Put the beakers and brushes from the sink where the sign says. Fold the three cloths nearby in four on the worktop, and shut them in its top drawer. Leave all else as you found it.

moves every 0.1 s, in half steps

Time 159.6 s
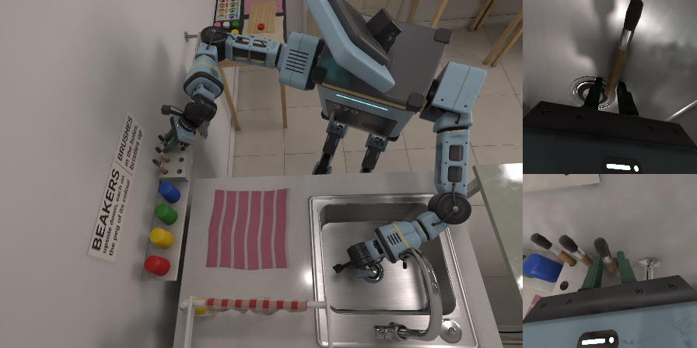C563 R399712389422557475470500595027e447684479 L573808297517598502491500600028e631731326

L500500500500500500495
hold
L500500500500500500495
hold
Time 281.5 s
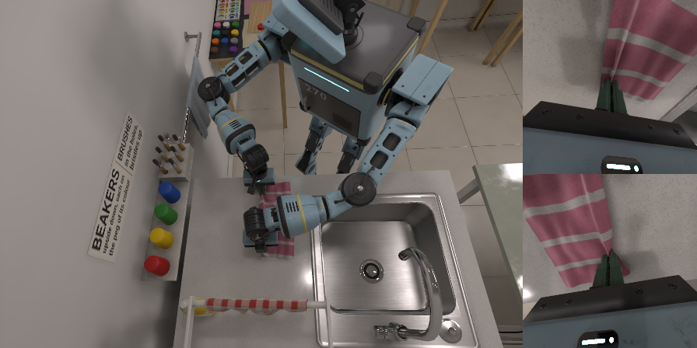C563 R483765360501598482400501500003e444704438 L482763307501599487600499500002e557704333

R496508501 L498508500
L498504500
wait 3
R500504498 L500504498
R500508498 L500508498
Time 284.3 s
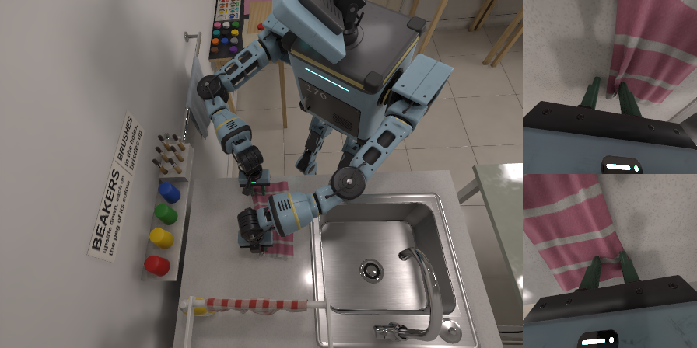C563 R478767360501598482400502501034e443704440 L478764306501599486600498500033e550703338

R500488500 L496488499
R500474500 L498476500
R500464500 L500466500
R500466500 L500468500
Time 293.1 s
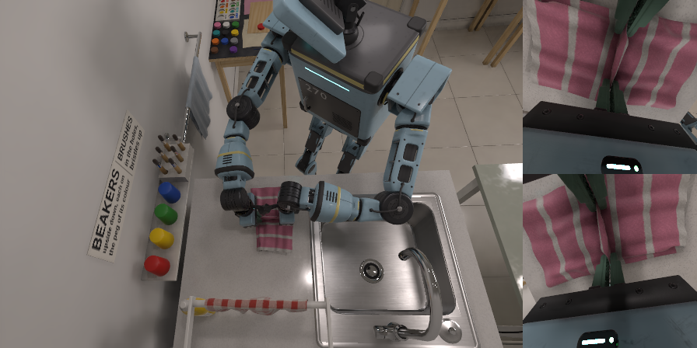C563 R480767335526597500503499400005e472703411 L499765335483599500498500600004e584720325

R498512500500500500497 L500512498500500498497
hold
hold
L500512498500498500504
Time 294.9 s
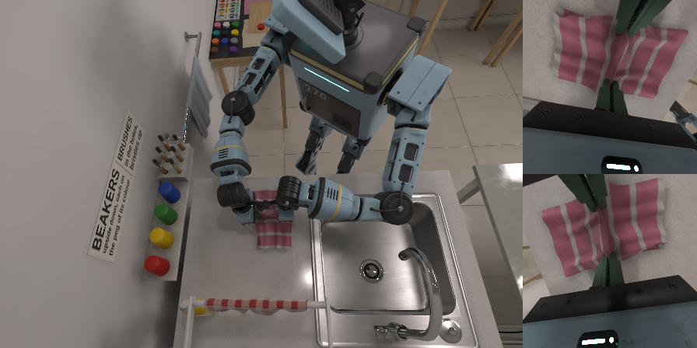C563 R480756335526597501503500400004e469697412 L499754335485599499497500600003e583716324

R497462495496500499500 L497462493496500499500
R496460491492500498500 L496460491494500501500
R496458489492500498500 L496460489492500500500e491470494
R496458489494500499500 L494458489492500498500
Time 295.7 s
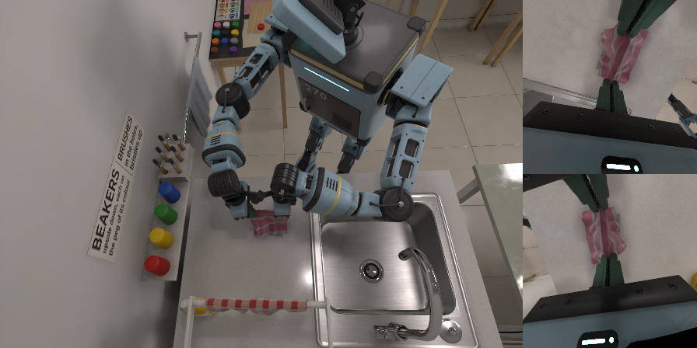C563 R478737330526596491503490401004e466689413 L497735330485598489497511599003e578705322

R496468489494500499500 L496466491e493474494
R497478493496500499500 L497476493496500499500e497474493
R499488496 L499488496e499484496
hold
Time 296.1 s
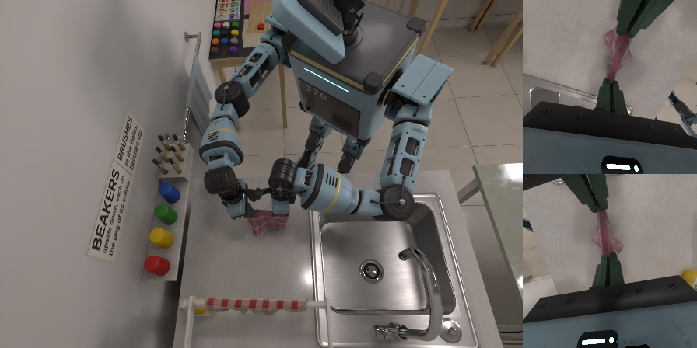C563 R477733329527596488503487401004e466686413 L497730329485598486497514599003e577700321

hold
hold
hold
hold
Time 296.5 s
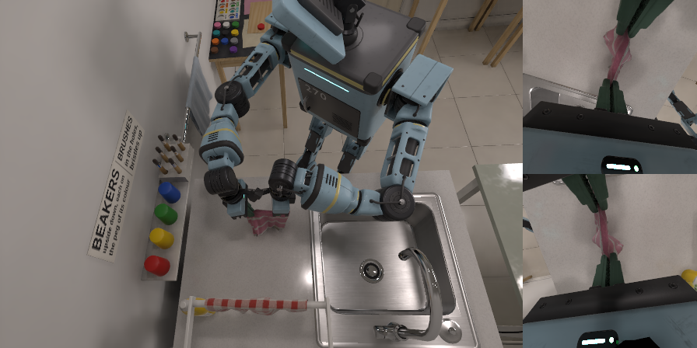C563 R477733329527596488503487401004e466686412 L497731329485598486497514599003e577700321

hold
hold
hold
hold
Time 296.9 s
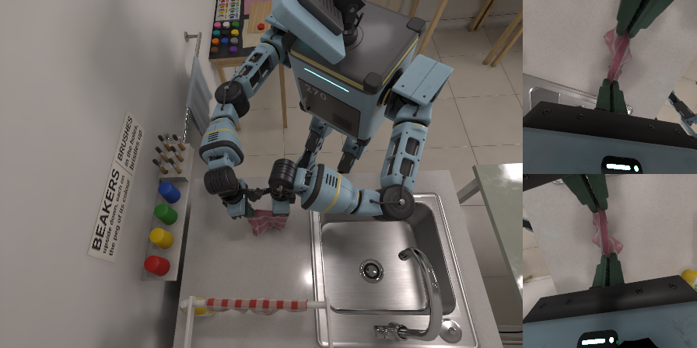C563 R477733329527596488503487401004e466686412 L497731329485598486497514599003e577700321

hold
hold
hold
hold
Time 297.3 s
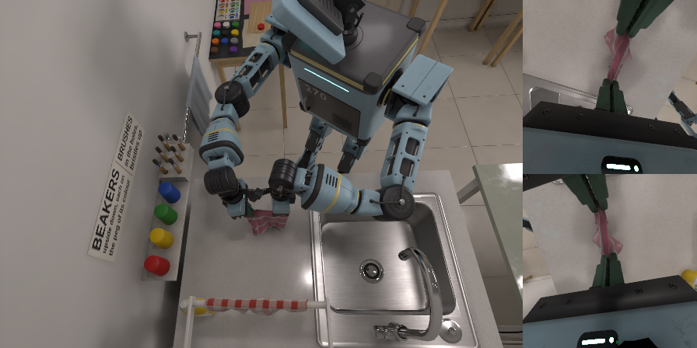C563 R477733329527596488503487401004e466686412 L497731329485598486497514599003e577700321

hold
hold
hold
hold
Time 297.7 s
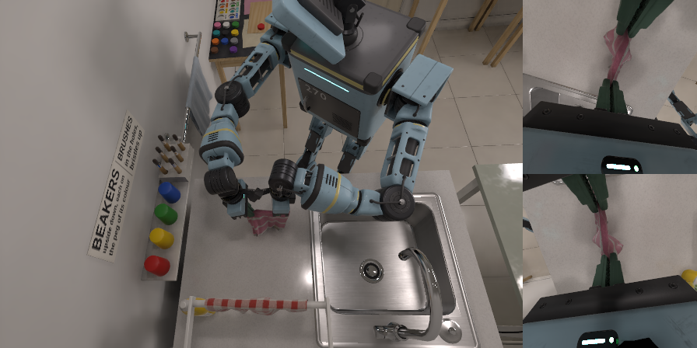C563 R477733329527596488503487401004e466686412 L497731329486598486497514599003e577700321

hold
R500498498496500501500 L501498496496500499500
R499496494492500500500 L500494492492500500500
R498492489488500499500 L498490489487500501500
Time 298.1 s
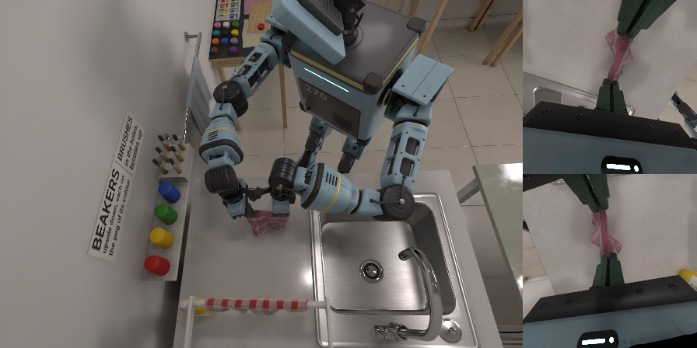C563 R477732328527595485503483401004e465686413 L497730328485597482497517598003e577699321

R499488485486500499500e485494511 L499488485485500501500
R499488484484500501500 L497488483484500501500
R497488483482500500500 L498488481484500499500e498474498
R499490484484500501500 L497488483484500499500e501468496
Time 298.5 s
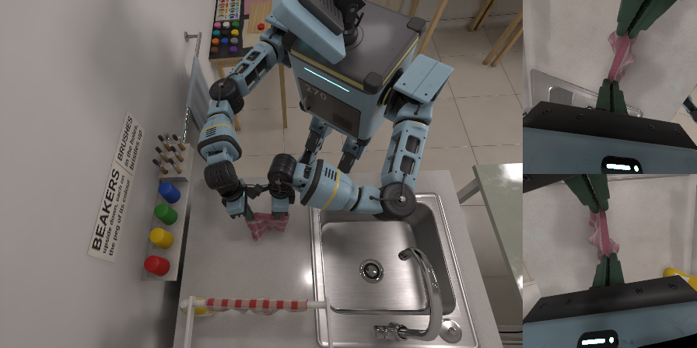C563 R477730324527593473503471404004e461686416 L496727324486595471497529596003e577696320

R499488485484500501500 L499486485484500501500e501472496
R500492492486500499500 L499492494487500501500
R500500502490500500500 L501502504490500500500
R501508516494500499500 L500510518
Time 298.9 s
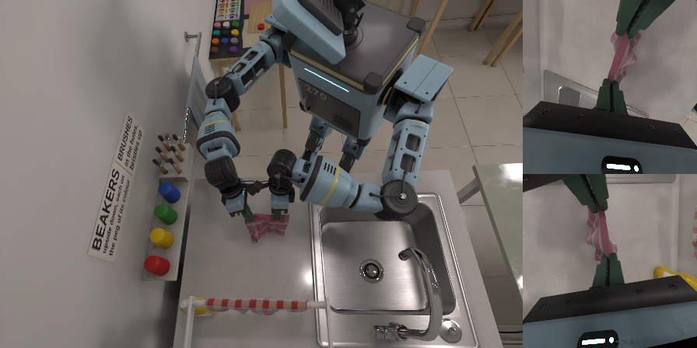C563 R477728323526590465503463407004e457687419 L496726323485592463497537593003e576692320

R502518529 L500518529
R501522533 L499520533
R501522533 L499520535
R501522533 L501522535e493498505
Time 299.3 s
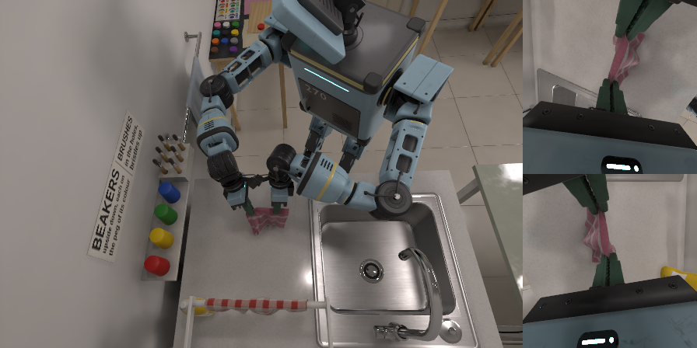C563 R477732329527589464503462408004e451691426 L496730330485592463497538593003e574695321

R501524535 L501522533e493486503
R501522533 L501520533e491492502
R501528533 L501524533
R500526531 L500524531
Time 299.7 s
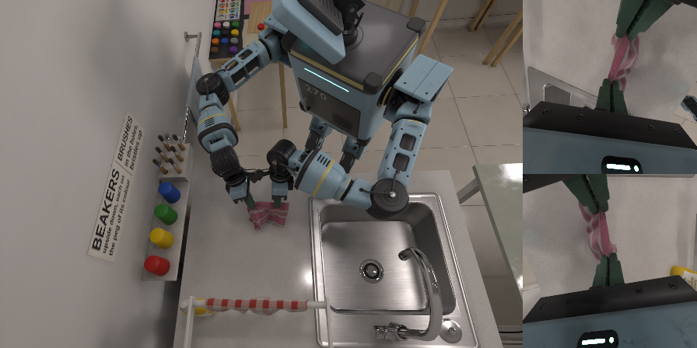C563 R477738337527589464502462407004e446694432 L496736338486592463497537593003e572694322

R500524529 L500524529
R500528529 L502528527
R502528529 L500528527
R500526529 L500528529
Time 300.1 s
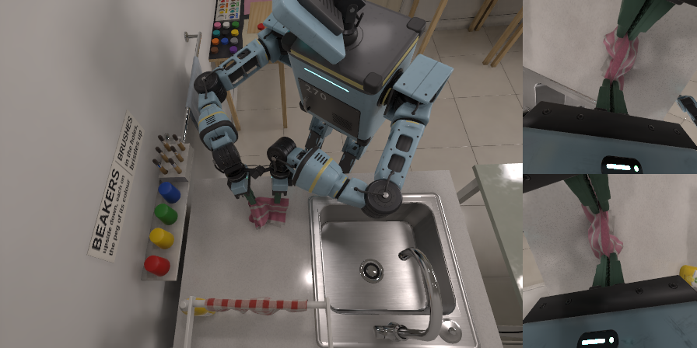C563 R477744344527589464503462408004e443698438 L496742344486592463497537593003e570698323

R500528529 L500528531
R500528529e489508524 L500528529
R502528529 L500526527
R502526529 L502528529
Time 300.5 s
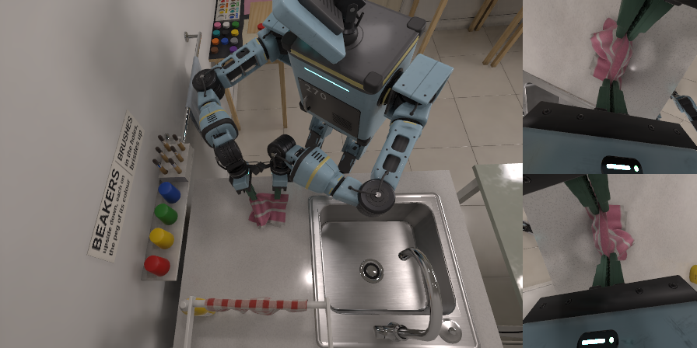C563 R477749349527589464503462408004e440700443 L496747349486592463497537593003e567701326

R500530529 L502528529
R500528529 L500526529
R500528529 L500526529
R502528529 L500528527
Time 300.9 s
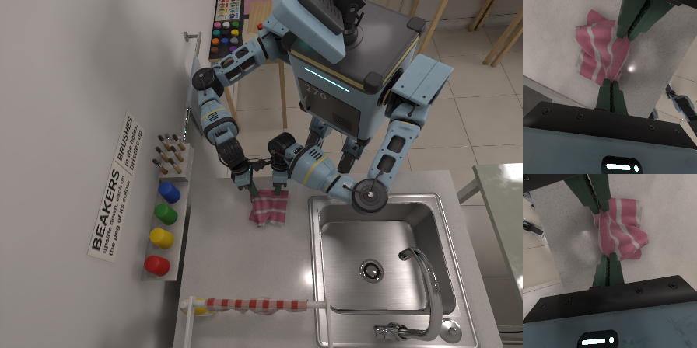C563 R477756356527589464502462408004e438704449 L497753356486592463497537593003e565705328

R500526527 L500526527
R501524525 L501526525
R499522522 L501522523
R500522518 L500520520
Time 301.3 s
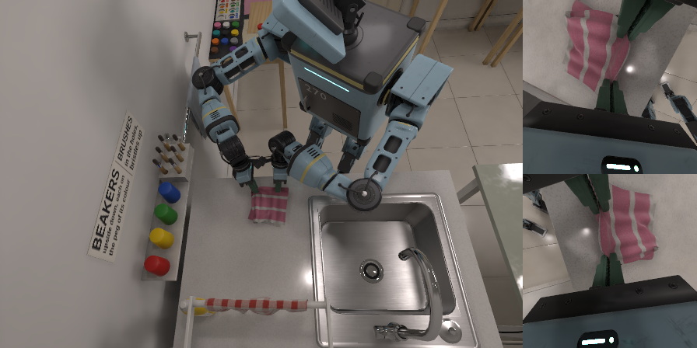C563 R477761361527589464503462408004e437706454 L497759362486592463497537593003e563709331

R501520516 L500520518
R501516515 L501516513
R500510510 L500510508
hold
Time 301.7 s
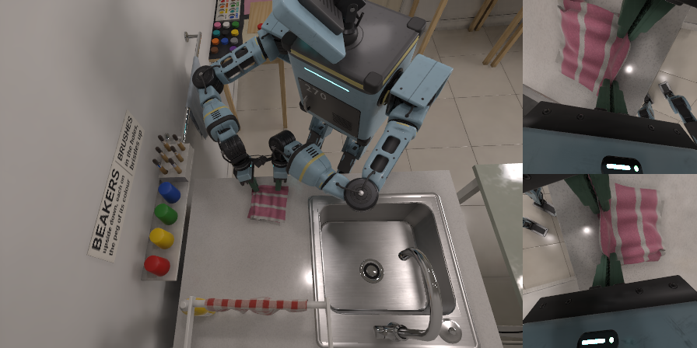C563 R477764364527589464503462408004e436708457 L497762364486592463497537593003e561711332

R500502502 L500502502
hold
hold
R502500500500500500517 L500500500500500500517
R500498500 L500498500
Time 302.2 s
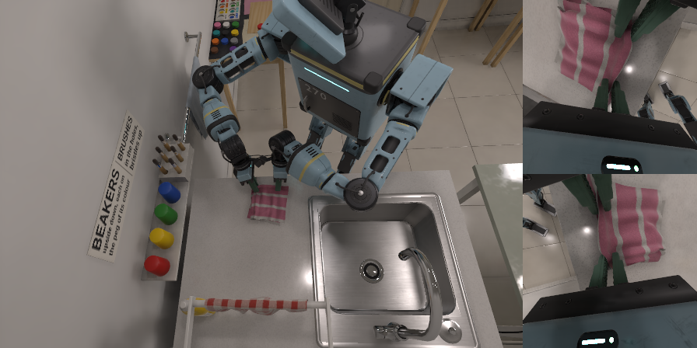C563 R477764364527589464503462408018e436708457 L497762364486592463497537593015e561711332

hold
R500494500 L500494502
R501486506 L503484507e494484499
R499474512 L503474513e489468496
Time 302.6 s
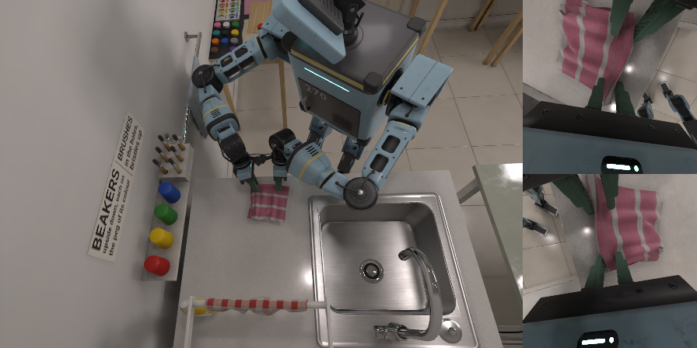C563 R477762365527589464502462408021e436707457 L497759365486592463497537593020e561710332

R499468516 L505468517e484456497
R500470518 L505468517e484454497
R499468516 L505468515e484450499
R501472515 L505472515500500500500e486452499
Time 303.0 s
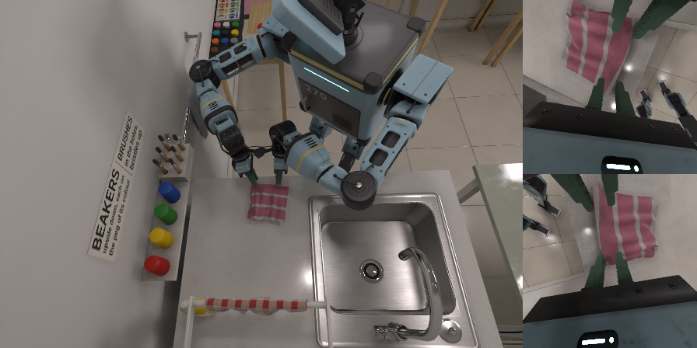C563 R477755368527589464502462408021e434704460 L498753369486592462497538593020e557700332

R500480510 L502480511e492468500
hold
hold
hold
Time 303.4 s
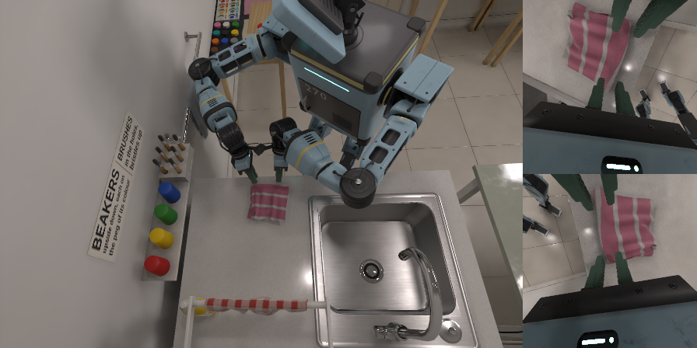C563 R477753369527589464503462408021e433703462 L498751370485592463497537593020e556696332

hold
B499499500
B493496500
R500500500 B481489500
B467481500
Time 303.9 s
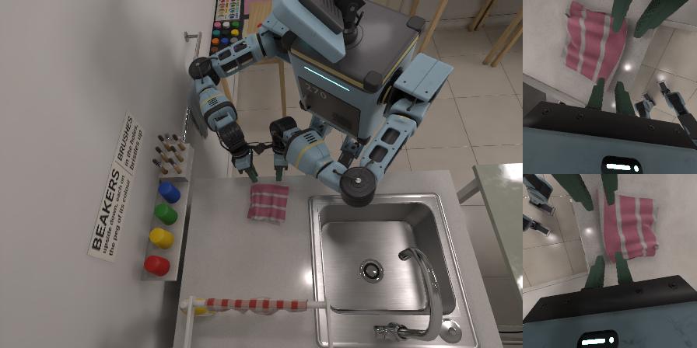C563 R477754372527590465503463407021e434703465 L499751372486592463497537593020e557696336

B457475500
B452472500
B452471500
B457474500
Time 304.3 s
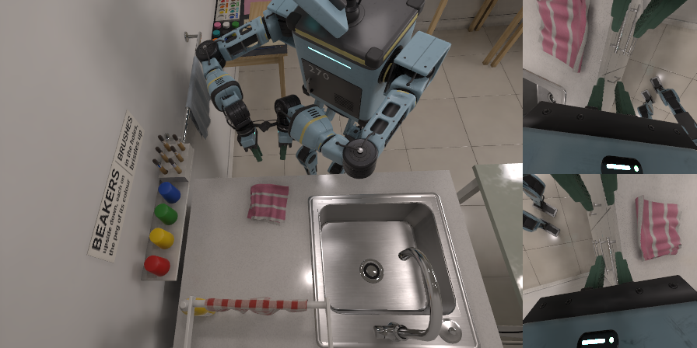C563 R482753396527589464503462408021e439703488 L504751396485592462497538593020e562696358

B466480500
B478488500
hold
L500504492
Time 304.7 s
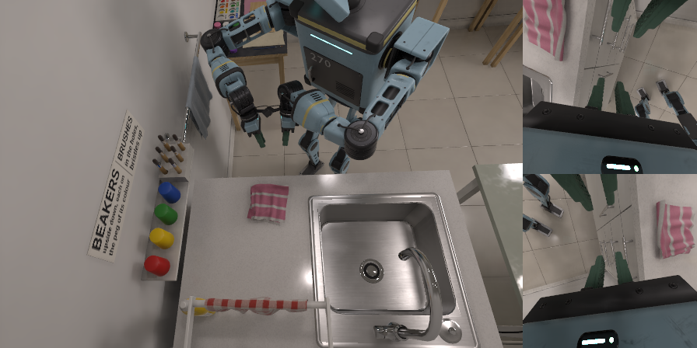C563 R485753408527589463503461408021e441703500 L506751409485591462497538592020e564696370

hold
hold
hold
hold
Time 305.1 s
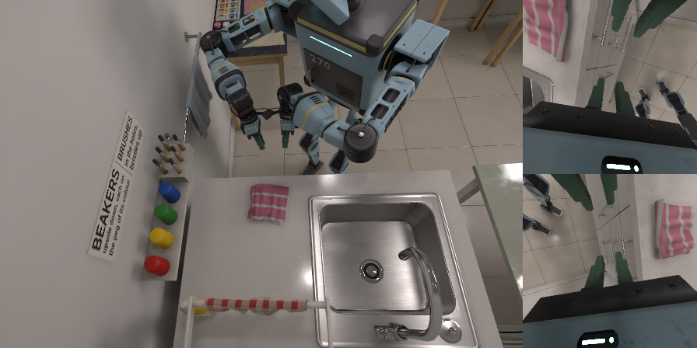C563 R485753407527589464503462408021e441703499 L506751407486592462497538593020e564696369

hold
hold
hold
hold
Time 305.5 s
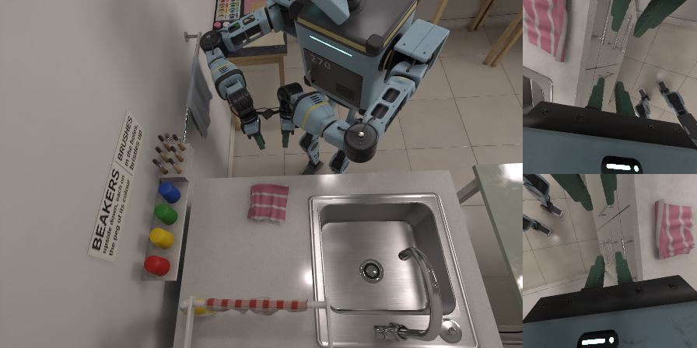C563 R485753407527589464503462408021e441703499 L506751407486592463497537593020e564696369

R495510497493502503505
R490524492487504505511
R484538490480506506500
R478544487474508509505
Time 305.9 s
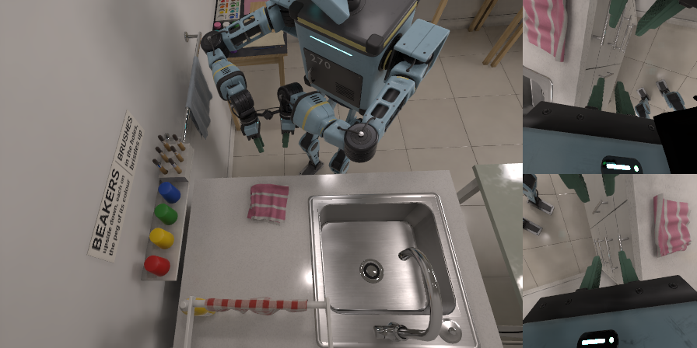C563 R483758405523587456501454411032e441706502 L506751407486592463497537593020e564696369

R475550484471510510500
R475550484471510510504
R475550482471510510500
R477548483471510510500
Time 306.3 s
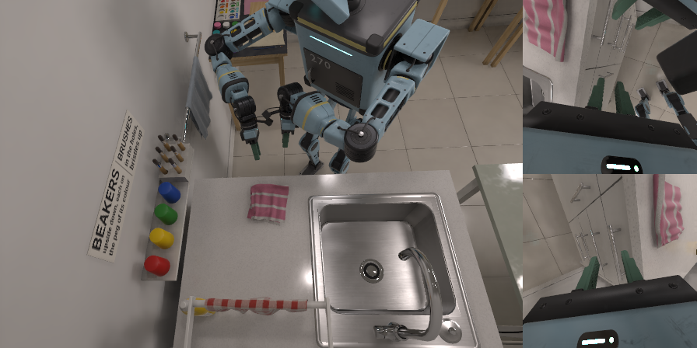C563 R478767402514578439500439421041e443715509 L506751407486592463497537593020e564696369

R484546480474508509500
R488542477478506508503
R493540474480506506500
R494540472480506506500
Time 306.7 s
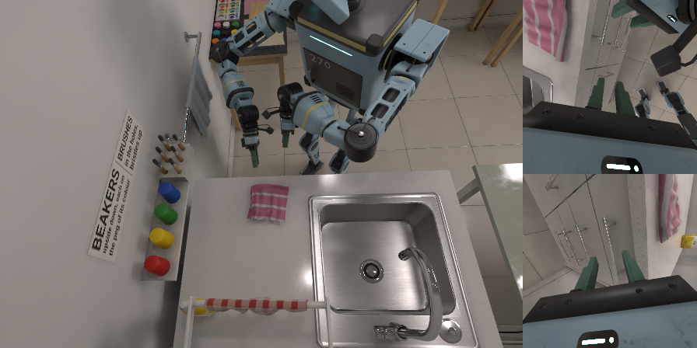C563 R475777398506566425500425433044e448726511 L506751407486592463497538593020e564696369

R496540472480506506500
R498538473483506505500
R497532477485506503500
R497522483489504504505
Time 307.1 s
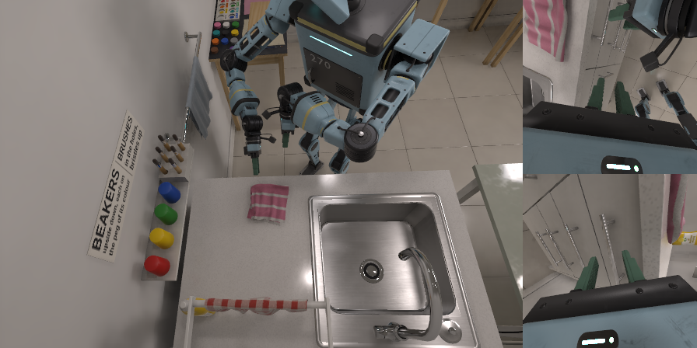C563 R474786392501555417499417445044e455737510 L506751407486592463497538593020e564696369

R500512492
hold
R498498500498500500497
R500500500
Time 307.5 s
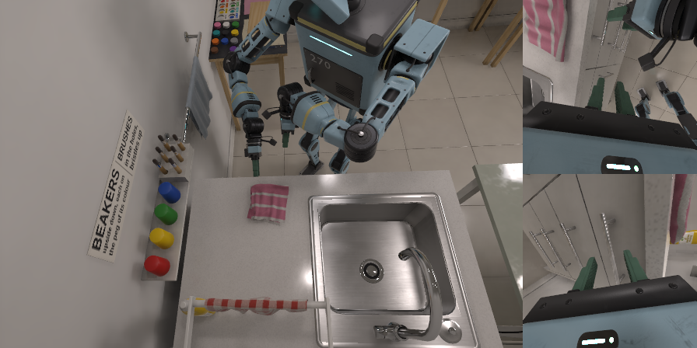C563 R474788391499553415500415447049e457739510 L506751407486592462497538593020e564696369

hold
hold
hold
R495506493496500499493
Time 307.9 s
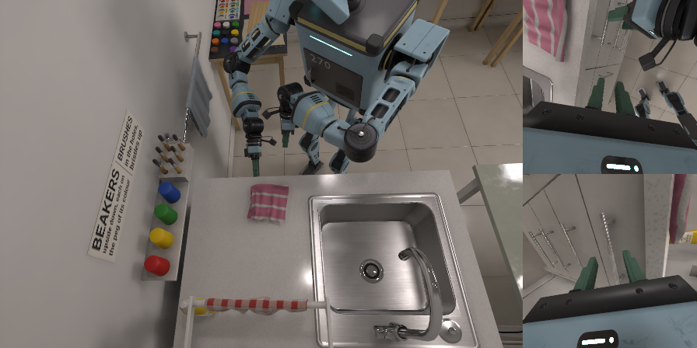C563 R474788390500552415500415448039e457739510 L506751407486592463497538593020e564696369

R489512485492500500500
R485518476488500499493
R482520470485500501500
R486520468487500501500
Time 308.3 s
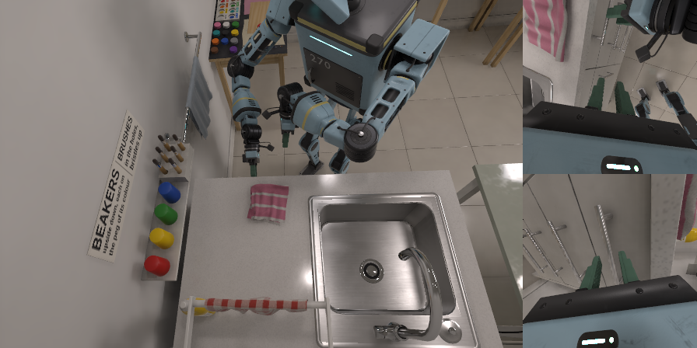C563 R470792385500545411500411455032e461743508 L506751407486592463497538593020e564696369

R492518470492500500500
R494514468
R498514469
R499510475500500500503
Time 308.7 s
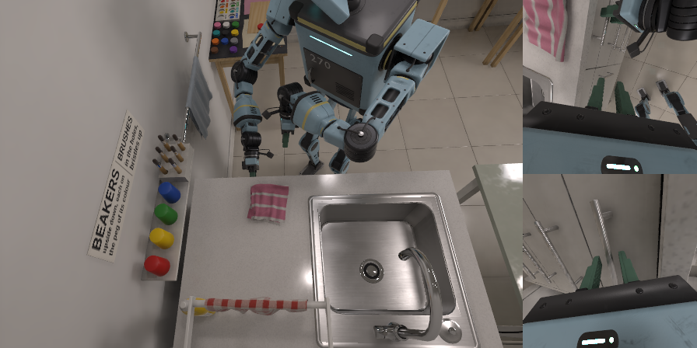C563 R470795379500542409500409458032e464745501 L506751407486592462497538593020e564696369

R499508484
R500504492
R498502498500502500496
hold
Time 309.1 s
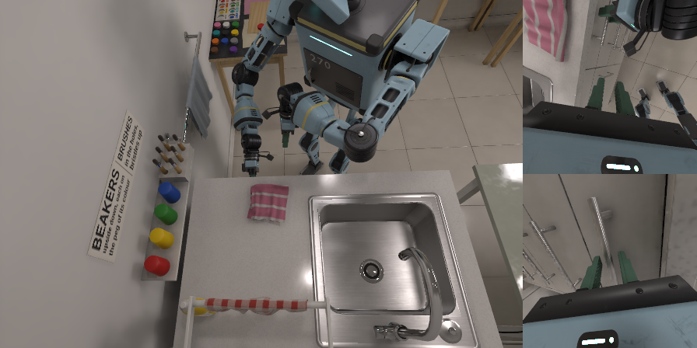C563 R470796377499542409499409458031e466745499 L506751407486592463497538593020e564696369

hold
hold
hold
R502500500500500500493
hold
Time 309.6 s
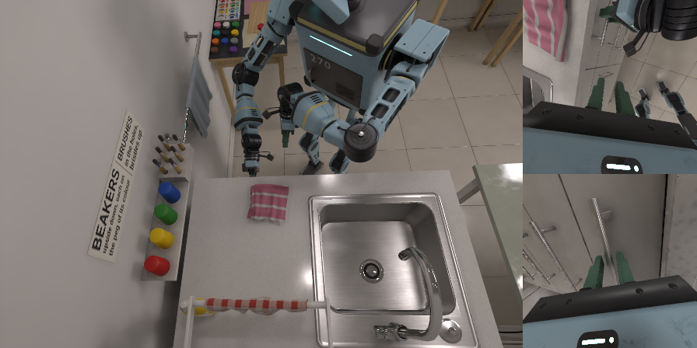C563 R470796377499542409499409458024e466745499 L506751407486592463497538593020e564696369

R500500500500500500493
hold
R500500500500500500493
hold
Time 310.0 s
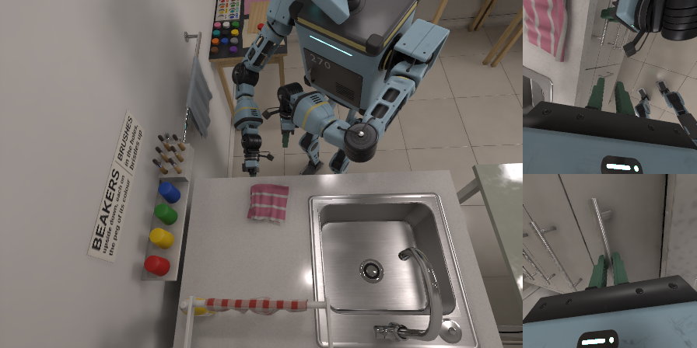C563 R470796377499542409499409458012e466746499 L506751407486592463497538593020e564696369

R500500500500500500496
hold
R500500500500498500496
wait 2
R499500504
R500500510
R500500518
